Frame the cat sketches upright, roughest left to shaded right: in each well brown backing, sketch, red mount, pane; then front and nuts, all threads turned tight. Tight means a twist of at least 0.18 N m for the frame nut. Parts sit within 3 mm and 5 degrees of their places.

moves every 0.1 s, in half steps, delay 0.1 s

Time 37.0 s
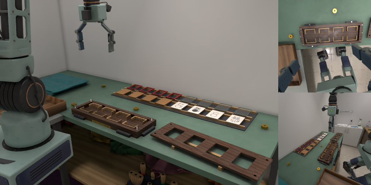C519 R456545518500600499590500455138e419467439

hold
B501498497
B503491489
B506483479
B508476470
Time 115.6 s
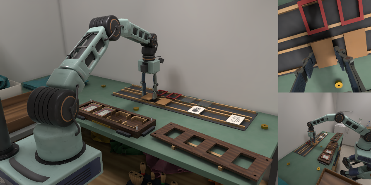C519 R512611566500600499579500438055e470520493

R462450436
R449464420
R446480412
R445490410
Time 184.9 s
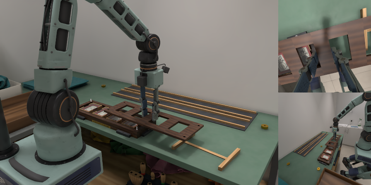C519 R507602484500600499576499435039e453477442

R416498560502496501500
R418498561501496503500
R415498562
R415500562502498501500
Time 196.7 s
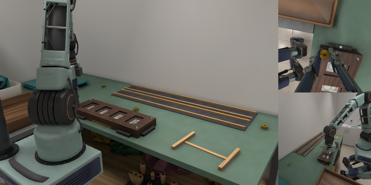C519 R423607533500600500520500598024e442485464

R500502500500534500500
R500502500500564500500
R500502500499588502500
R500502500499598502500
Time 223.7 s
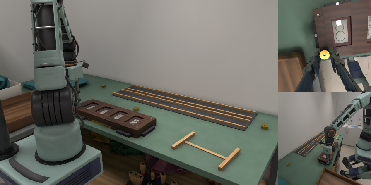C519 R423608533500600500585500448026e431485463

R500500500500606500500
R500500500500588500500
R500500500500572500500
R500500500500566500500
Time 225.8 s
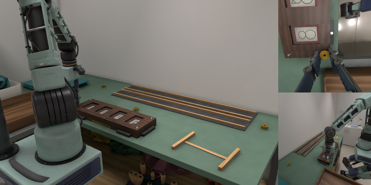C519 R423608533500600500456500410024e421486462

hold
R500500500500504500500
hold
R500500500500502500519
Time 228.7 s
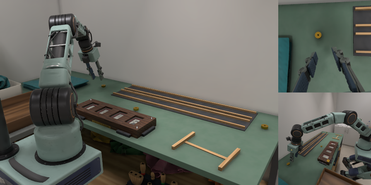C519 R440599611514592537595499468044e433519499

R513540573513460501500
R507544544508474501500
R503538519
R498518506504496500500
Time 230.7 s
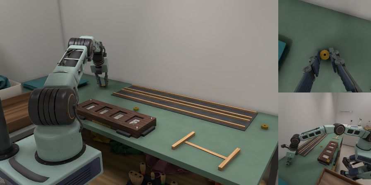C519 R443617628501588547600500499026e443540508

R500496500
R500478500
R501456498
R500430489500492500500
R498416473500480500500
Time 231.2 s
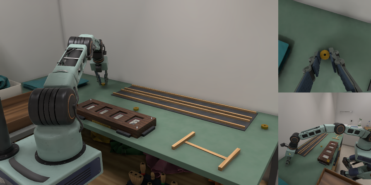C519 R443612628501588547600500499026e443538508

R499426445500468500500
R496450420500460500500
R494476404497454501500
R494492396497448501500
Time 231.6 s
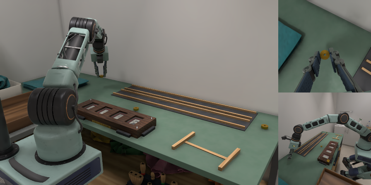C519 R443597617491588547598499521026e450518498

R495500394498444499500
R495500394498442499500
R495502394497442501500
R495502392497442501500
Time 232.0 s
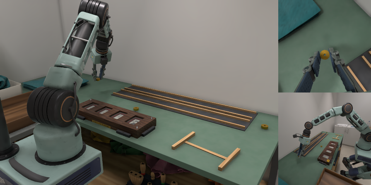C519 R442596594474588540581498558026e464504484

R497502393497446501500
R497502394497450501500
R496502396497454501500
R497502403498462499500
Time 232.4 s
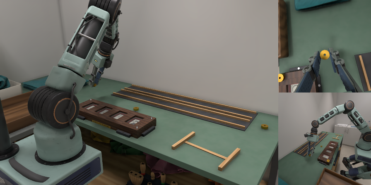C519 R440596570460588525552499585026e475499472

R498508423498474499500
R499510450497486501500
R499508476
hold
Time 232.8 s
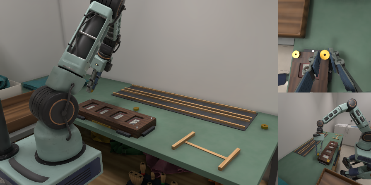C519 R440597554456588517534499594026e479495464

hold
hold
R500514500
R498528499
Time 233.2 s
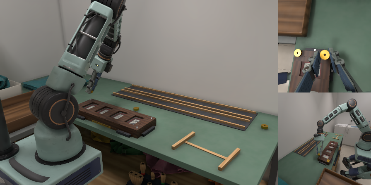C519 R440598552455588516533500594026e479495464

R497530501
R500524500
R502518501
R502514501
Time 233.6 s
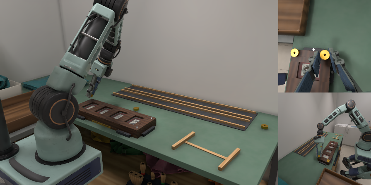C519 R439604552455588515533500594026e480497466

R500510500
R498506499
R500504500
hold
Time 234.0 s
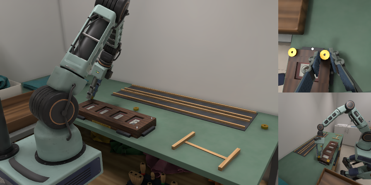C519 R439606552455588516533500594026e481498467

R500500500
hold
hold
R500502500
R500502500500500500518
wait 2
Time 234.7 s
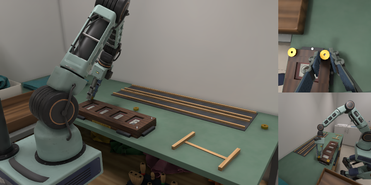C519 R439606552455588516533500594026e481499467

hold
R500500500501498498500
R496500500496492488500
R490498502493488475500
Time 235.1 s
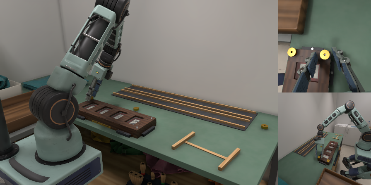C519 R439607552456588515533500595044e481499467

R492500503492486468500
R496500500492484468500
R497502501492484468500
R497502501494484467500
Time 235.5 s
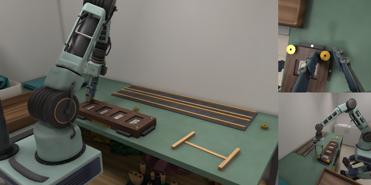C519 R438607552474596506522500598044e469496473

R496502500496484468500
R497502501495486470500
R499502502497492481500
hold
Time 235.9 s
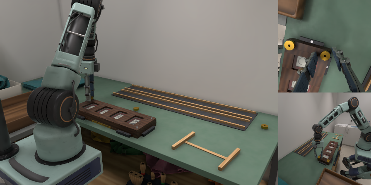C519 R438607553494600501511500599044e458496477

hold
hold
R498500499
hold
R498500499
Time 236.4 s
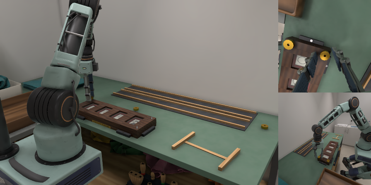C519 R438607553499600500509500600044e457496478

hold
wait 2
R503500499501500498477
R504500500501502498500
R504500500500514500500
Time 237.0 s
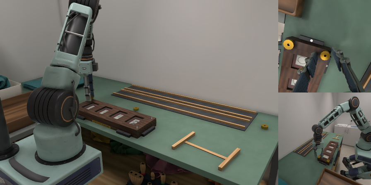C519 R438607553500600500509500600042e457496477

R502500501499534502500
R500500500499564502500
R500500500500590500500
R500500500500600500492
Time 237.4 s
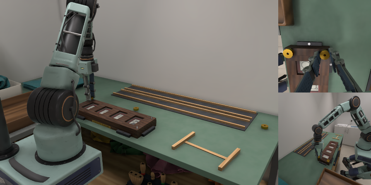C519 R438607553499600500544500590026e455495477

R498500499500604500500
R498500499499604502500
R498500499499604502500
R498500499499604502500
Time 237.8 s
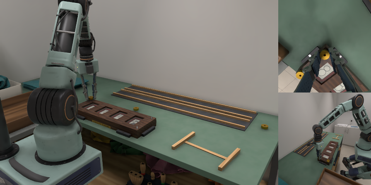C519 R438607553500600501595500532026e449494477

R498500499499602502500
R498500499499602502500
R498500499499604502500
R498500499499604502500
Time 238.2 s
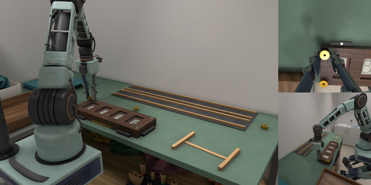C519 R438607553500600501589500455026e443493476

R496500498499602502500
R496500498499604502500
R496500498499602502500
R497500501500602500500
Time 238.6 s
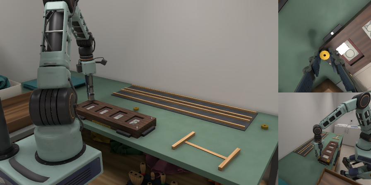C519 R438607553500600500541500409026e437493476

R497500501500604500500
R497500501499604502500
R497500501499604502500
R497500501500604500500
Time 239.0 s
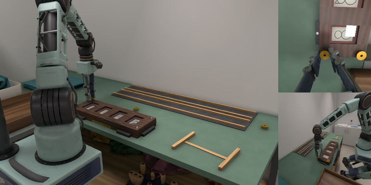C519 R438607552500600500455500411026e432494476

R497500501500600500500
R497500501500582500500
R497500501500556500512
R497500501500510500500
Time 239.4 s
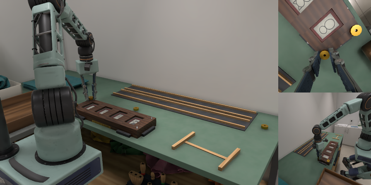C519 R438607552501600499409500458026e426495477

R500500500500462500500
R502500501500426500500
R502500501500404500500
R500500500500396500500
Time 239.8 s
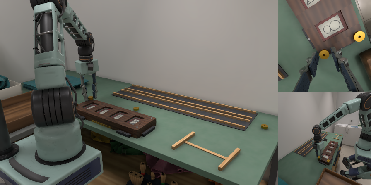C519 R438607553500600500429500430038e427494477

R500500500500396500500
R500500500500394500500
R500500500500394500500
R500500500500396500500
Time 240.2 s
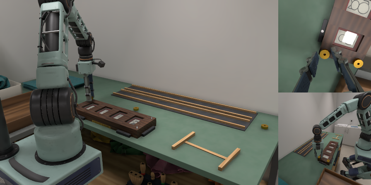C519 R438607553500600500501500400038e434493477

R502500501501396498500
R502500501503394499500
R500500500500394500500
R500498500500394500500
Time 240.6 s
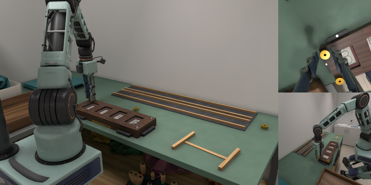C519 R438607553500600501573500431038e439493476

R500500500500396500500
R501500498500396500500
R500500500501396498500
R500500500501396498500
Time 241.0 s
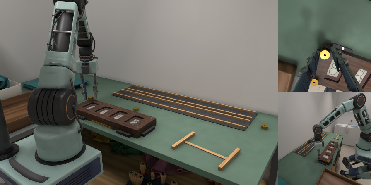C519 R438607553500600500600500505038e445493477

R500500500500396500500
R500500500500394500500
R500500500501394498500
R500500500501394498500
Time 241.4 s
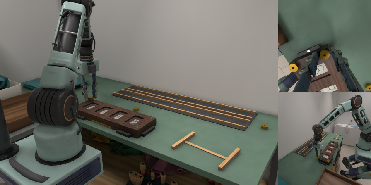C519 R438607553500600500566500575038e452494477

R500500500500396500500
R500500500500394500500
R500500500501394498500
R500500500501394498500
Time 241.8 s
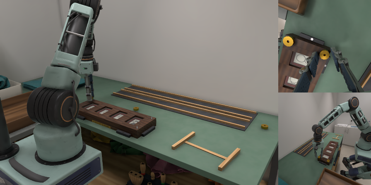C519 R438607553499600500492500600038e458496477

R500502500500394500500
R502500501500396500500
R500500500501400498483
R500500500501418498500
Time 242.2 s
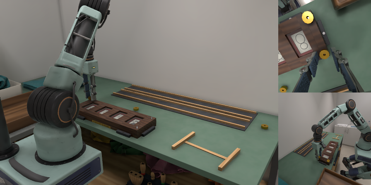C519 R438607553500600500423500564038e465499478

R500500500500442500500
R500500500500470500500
hold
hold
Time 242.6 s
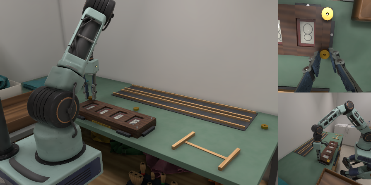C519 R438607553500600500405500531026e468501479

R500500500500500500492
hold
hold
R500500500499548502500
R500500500499594502500
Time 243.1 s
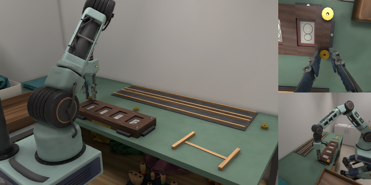C519 R438607553500600500405500531026e468501479

R500500500500606500500
R498500499500608500500
R498500499500610500500
R498500499499610502500
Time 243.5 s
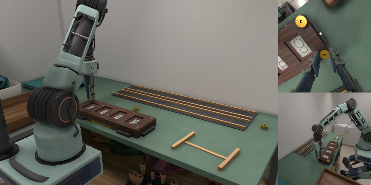C519 R438607553500600500453500588026e462498478

R497500501499610502500
R497502501499608502500
R497500501500608500500
R497500501500610500500
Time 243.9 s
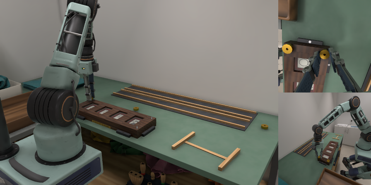C519 R438607552499600500534500594026e455495477

R497502501499608502500
R499502502499608502500
R499502502499610502500
R499502502499608502500
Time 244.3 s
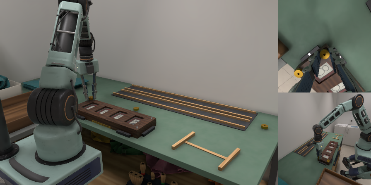C519 R438607552500600500592500538026e448494477

R499502502500608500500
R499502502500610500500
R499502502500610500500
R499502502500610500500
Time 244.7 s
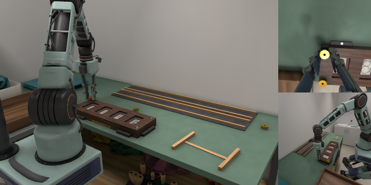C519 R438607552500600500591500457026e442493477

R499502502500608500500
R499502502500610500500
R499502502502610501500
R500502500502610501500
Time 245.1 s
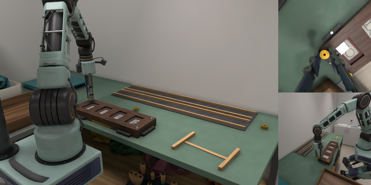C519 R438607553500600500539499408026e436493477

R500502500500608500500
R500502500499608502500
R500502500499610502500
R500502500500606500500
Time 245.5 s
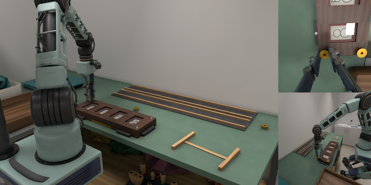C519 R438607553500600500449500414026e430494477

R500502500498586499500
R500502500500558500512
R498502499500510500500
R498500499500462500500
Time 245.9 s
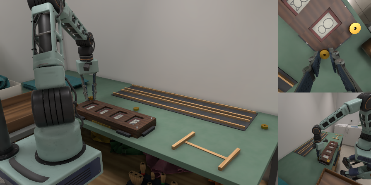C519 R438607553500600500407500462029e425495477

R502498501500426500500
R502500501500404500500
R500500500501396498500
R500500500501396498500
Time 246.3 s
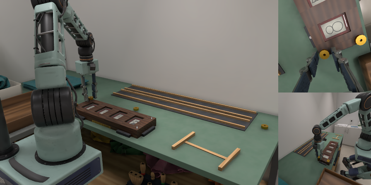C519 R438607553500600500436500423038e429494477

R500500500500394500500
R502500501500394500500
R500498500500394500500
R500498500501396498500
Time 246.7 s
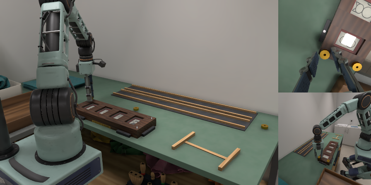C519 R438608553500600500501500400038e435493477

R500500500501394498500
R500500500500394500500
R500500500500396500500
R500500500500394500500
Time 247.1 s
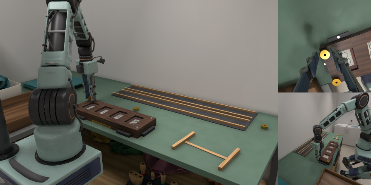C519 R438607553500600500579500439038e441493476

R500500500500396500500
R500500500501394498500
R500500500501394498500
R500500500500394500500
